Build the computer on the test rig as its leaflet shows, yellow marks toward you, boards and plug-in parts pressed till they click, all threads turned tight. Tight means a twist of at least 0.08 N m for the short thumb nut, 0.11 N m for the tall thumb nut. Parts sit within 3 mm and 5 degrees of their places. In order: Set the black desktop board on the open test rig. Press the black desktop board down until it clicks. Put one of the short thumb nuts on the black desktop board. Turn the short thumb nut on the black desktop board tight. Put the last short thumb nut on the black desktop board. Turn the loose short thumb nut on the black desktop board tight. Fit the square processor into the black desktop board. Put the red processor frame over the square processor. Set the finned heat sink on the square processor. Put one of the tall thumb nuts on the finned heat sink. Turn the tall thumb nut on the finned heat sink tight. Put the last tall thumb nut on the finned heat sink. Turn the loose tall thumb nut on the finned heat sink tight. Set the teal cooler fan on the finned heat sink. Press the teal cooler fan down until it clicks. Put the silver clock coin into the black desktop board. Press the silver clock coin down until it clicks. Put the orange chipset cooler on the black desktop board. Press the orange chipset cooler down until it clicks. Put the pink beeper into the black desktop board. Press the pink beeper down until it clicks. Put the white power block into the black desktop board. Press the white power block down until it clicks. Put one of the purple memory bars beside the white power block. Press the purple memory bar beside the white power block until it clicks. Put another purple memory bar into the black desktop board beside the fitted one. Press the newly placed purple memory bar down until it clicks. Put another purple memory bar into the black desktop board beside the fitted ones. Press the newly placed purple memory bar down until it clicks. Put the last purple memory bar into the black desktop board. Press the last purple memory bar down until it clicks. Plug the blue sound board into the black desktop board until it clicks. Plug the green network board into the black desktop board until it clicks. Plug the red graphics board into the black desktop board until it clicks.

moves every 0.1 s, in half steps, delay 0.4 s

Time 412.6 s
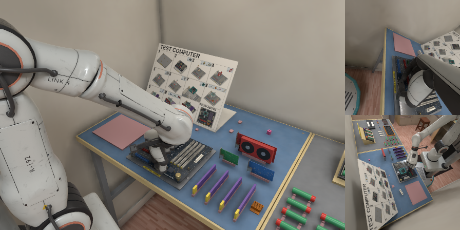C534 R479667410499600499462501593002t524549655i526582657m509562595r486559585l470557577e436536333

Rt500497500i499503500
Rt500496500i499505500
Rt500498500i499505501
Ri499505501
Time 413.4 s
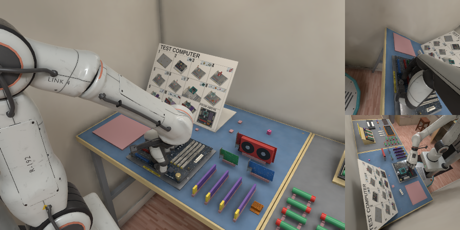C534 R479667410499600499462501593010t524544655i525588657m509562595r487559585l469557576e436536333

R500492500m500500507r500498504l501498504
R500486498t500501500i500499500m500500507r500497505l501497504
R500488498m499500505r500499504l501499504
Rr500500503
Rm500500502r500500502l500500502
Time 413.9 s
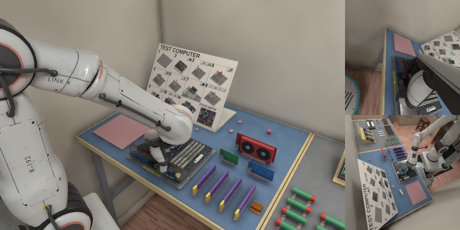C534 R479666410499600499462501593010t524544655i525589657m509562598r486558587l469557578e436536333

Rr500501502l500500502
Rt500500499
Rl500501501
R500500498502500500500t500505500i500495500
R498504498
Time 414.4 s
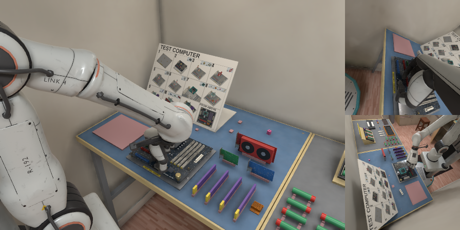C534 R479665410499600499462501593009t524545655i525589657m509561605r486557593l470555584e434536332

R499508496i501494500
Rt500503500i501494500
Rt500503500i501494500
Rt500503500i500494500
Rt500504499i500494499
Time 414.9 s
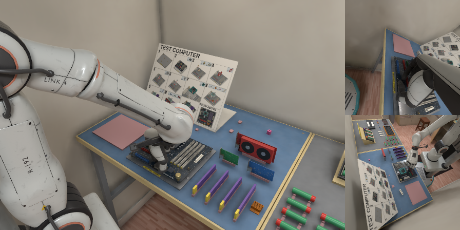C534 R479665410499600500462500593003t524549655i525585657m509561605r486557593l469555584e435536333

Rt500504499
Rt500504500
Rt500504500
R500504500t500504500i500499500
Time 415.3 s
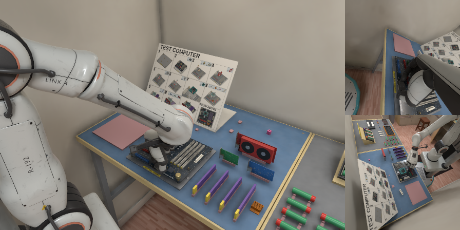C534 R479666410499600500462500593000t524552655i526578657m509561605r486557593l469555584e435536333

R500512500t501502499i501497499
R500516498m500500497r500500497l501501497
R498522498t502510495i502489495m500500496r500500496
R499528496t503520489i503481489m500500495r500500496l501501496
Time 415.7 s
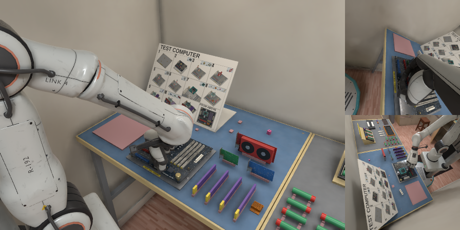C534 R479666410499600500462500593000t524557655i526575657m509561605r486557593l469555584e435536333

R499532496t504526485i505475484m500500495r500500496l500501497
R499534496m500500495r499500496l500501497
R499538496i504477486m500500496r499501496l500501497
R499540496m500500496r500501496l501501497
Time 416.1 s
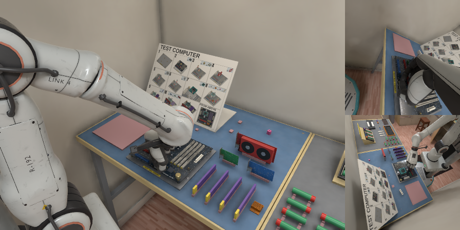C534 R479667410498600500463499593000t525557653i527573655m509562602r486558590l470556581e436536334

R499540496m500500496r500501496l500501497
Rm500500496r500501496l500501497
Rm500501497l500501497
Rm500501497r500502498
